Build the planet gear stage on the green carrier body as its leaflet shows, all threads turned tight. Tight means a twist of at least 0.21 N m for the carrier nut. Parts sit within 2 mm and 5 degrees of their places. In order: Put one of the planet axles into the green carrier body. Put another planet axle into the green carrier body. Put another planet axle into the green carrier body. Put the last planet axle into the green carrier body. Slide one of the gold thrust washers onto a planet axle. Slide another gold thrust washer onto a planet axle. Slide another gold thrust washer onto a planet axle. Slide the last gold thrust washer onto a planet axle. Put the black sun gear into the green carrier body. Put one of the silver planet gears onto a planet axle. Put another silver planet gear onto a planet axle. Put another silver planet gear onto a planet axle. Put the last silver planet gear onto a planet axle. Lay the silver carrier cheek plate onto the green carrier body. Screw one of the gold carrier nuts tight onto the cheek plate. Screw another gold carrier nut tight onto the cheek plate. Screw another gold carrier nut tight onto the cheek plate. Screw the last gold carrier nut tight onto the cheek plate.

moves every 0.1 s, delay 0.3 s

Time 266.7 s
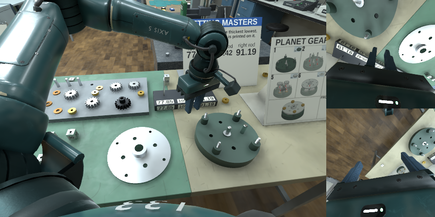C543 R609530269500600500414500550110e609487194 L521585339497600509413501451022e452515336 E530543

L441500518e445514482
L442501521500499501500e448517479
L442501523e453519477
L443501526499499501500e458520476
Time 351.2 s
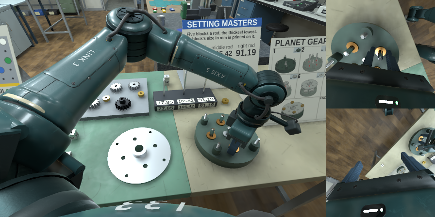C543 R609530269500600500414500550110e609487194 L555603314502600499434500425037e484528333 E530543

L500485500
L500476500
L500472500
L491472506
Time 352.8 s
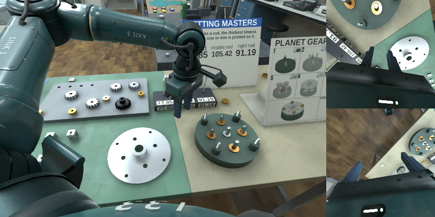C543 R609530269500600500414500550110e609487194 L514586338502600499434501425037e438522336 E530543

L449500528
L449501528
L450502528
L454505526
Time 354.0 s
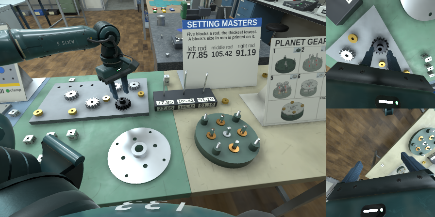C543 R609530269500600500414500550110e609487194 L461594367502600500434501425037e402534319 E530543

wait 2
L500508501
L500516502
L499518502
L500515501
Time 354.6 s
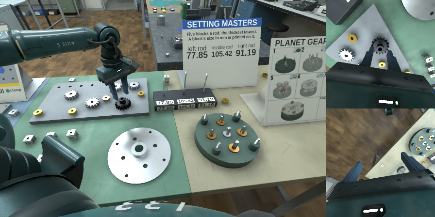C543 R609530269500600500414500550110e609487194 L461594367502600500434501425037e402534319 E530543

L500509500
hold
hold
L500500500500500500476
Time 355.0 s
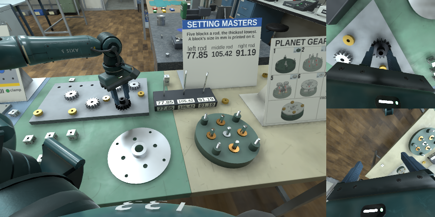C543 R609530269500600500414500550110e609487194 L461601368501600500434501425037e403535320 E530543

hold
hold
hold
L500499500
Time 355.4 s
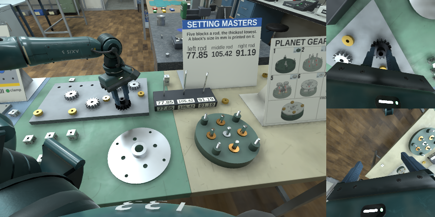C543 R609530269500600500414500550110e609487194 L461602368501600500434501425028e403535320 E530543

L500495500
L500487500
L504471498
L509457494
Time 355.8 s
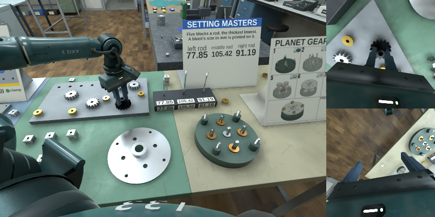C543 R609530269500600500414500550110e609487194 L461602367501600500434501425023e403535320 E530543

L522457485500501500500
L534467476
L543482470500502501500e517486512
L546493468500502500500e524485515
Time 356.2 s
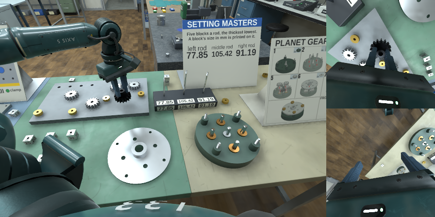C543 R609530269500600500414500550110e609487194 L464588366502600500434501425023e403533320 E530543

L548498468500502500500e526487516
L549499469500502500500e533488518
L550499471e538488518
L551499474500502499500e543489517
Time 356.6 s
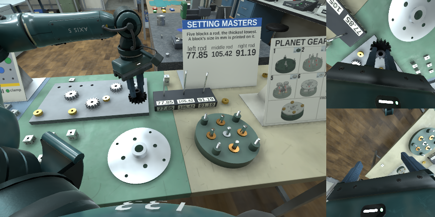C543 R609530269500600500414500550110e609487194 L482582353501600500432500427023e410528325 E530543

L553499477500502499500e546488515
L554499479500502500500
L555499481500502500500
L555499484
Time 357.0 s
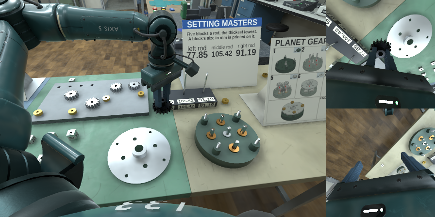C543 R609530269500600500414500550110e609487194 L504582341501600500430500429023e426523332 E530543

L556499486500502499500
L556499488e555497498
L556500488501502499500e554498494
L552502489e551501491
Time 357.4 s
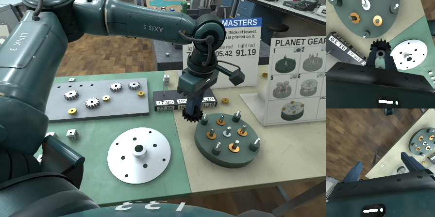C543 R609530269500600500414500550110e609487194 L527582333500600499428500430023e449519337 E530543

L538508492500501500500e537504492
L522513496e522509496
L509510500e509506499
L502503501
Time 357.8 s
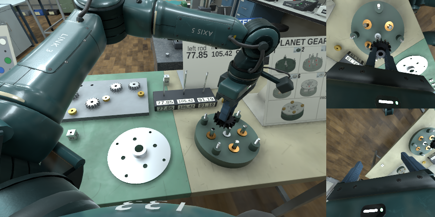C543 R609530269500600500414500550110e609487194 L550583328501600500427500432023e472519335 E530543

hold
hold
hold
hold
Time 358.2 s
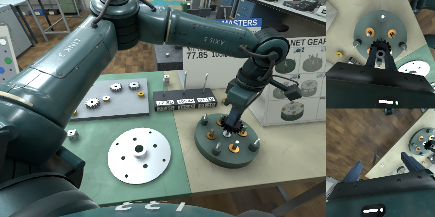C543 R609531269500600500414500550110e609487194 L553587327501600499426500432023e479522334 E530543

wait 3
L500500500500501499500
L500502500
L500504500
L500504500
L501504500
L501504500
